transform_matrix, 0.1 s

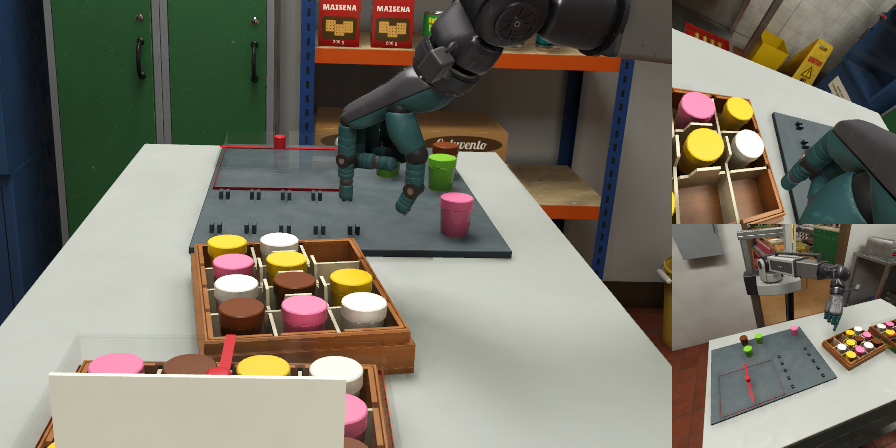R 724 223 990, 0 0 -100, 89 -46 0, 30, tips 15 14 122, 15 82 123, 7 35 84, -9 31 78, -18 32 70. Base. Camera 669 1034 1240, 11 -94 -33, -99 -12 3
matrix: 0.459 0.889 0.002 0.724 0.889 -0.459 0.005 0.223 0.005 0.000 -1.000 0.990; gripper: 0.030; thumb: 0.015 0.014 0.122; index: 0.015 0.082 0.123; middle: 0.007 0.035 0.084; ring: -0.009 0.031 0.078; little: -0.018 0.032 0.070
base: 0.000 0.000 0.000

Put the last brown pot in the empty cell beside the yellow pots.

matrix: 0.463 0.886 -0.002 0.713 0.887 -0.463 0.001 0.158 0.000 -0.002 -1.000 0.991; middle: 0.007 0.036 0.086; ring: -0.009 0.031 0.077; little: -0.018 0.033 0.071
